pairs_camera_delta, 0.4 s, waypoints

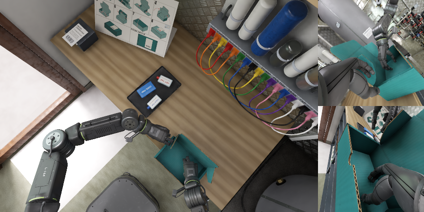R 129 292 1003, 4 17 98, -3 -98 17, 38, tips 13 14 105, 20 65 106, 6 65 105, -8 33 56, -18 33 50. L 28 152 935, 40 33 85, -81 -31 50, 33, tips 11 -16 105, 20 -61 106, 5 -62 105, -8 -34 54, -18 -34 48. Base. Camera 1059, 0 -22 -98

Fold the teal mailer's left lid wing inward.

R: position x=+1 y=+3 z=+10 rotation rx=+0.6 ry=+0.0 rz=+0.1 grip=-1 thumb thumb_x=+4 thumb_y=+0 thumb_z=+1 index index_x=+0 index_y=+0 index_z=+0 middle middle_x=+0 middle_y=+1 middle_z=+0 ring ring_x=+0 ring_y=+0 ring_z=+0 little little_x=+0 little_y=+0 little_z=+0 | L: position x=-49 y=-15 z=-13 rotation rx=+0.5 ry=-3.0 rz=+7.7 grip=+6 thumb thumb_x=+1 thumb_y=+1 thumb_z=+0 index index_x=+0 index_y=-2 index_z=+0 middle middle_x=+1 middle_y=-8 middle_z=+0 ring ring_x=+0 ring_y=+0 ring_z=+2 little little_x=+1 little_y=+1 little_z=+2 | base forward=+0 left=+0 turn_left=+0.0
